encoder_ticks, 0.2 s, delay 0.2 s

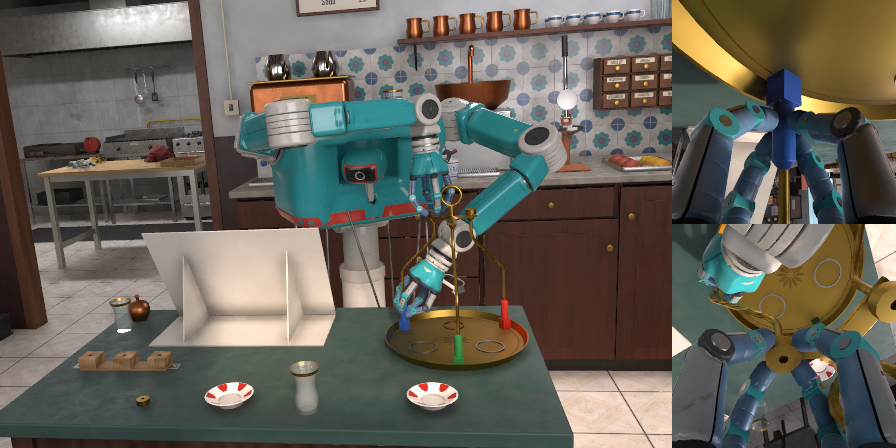R joints 96 26 -72 102 -88 87 -70, 376 18 296, 9 5 -99, 97 -25 8, 22, tips 0 -18 124, 17 0 123, 0 17 123, -18 0 123. L joints 78 28 -110 104 -103 18 124, 304 -27 52, -14 -60 -79, 82 38 -43, 11, tips 0 13 122, 15 0 122, 0 -12 123, -12 0 123. Torso joints 486. Base. Camera 1558 -651 575, -91 34 -22, 36 93 -7
3136,2342,1228,3207,1041,3043,1247,22,0,-18,124,17,0,123,0,17,123,-18,0,123,2934,2370,801,3229,879,2249,3456,11,0,13,122,15,0,122,0,-12,123,-12,0,123,486,0,0,2048

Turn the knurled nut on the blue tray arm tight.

3137,2344,1226,3210,1041,3040,1650,4,0,-10,119,5,0,118,0,6,118,-7,0,118,2927,2369,799,3222,874,2244,3453,1,2,-3,112,-18,-1,96,9,18,100,18,-1,98,486,0,0,2048
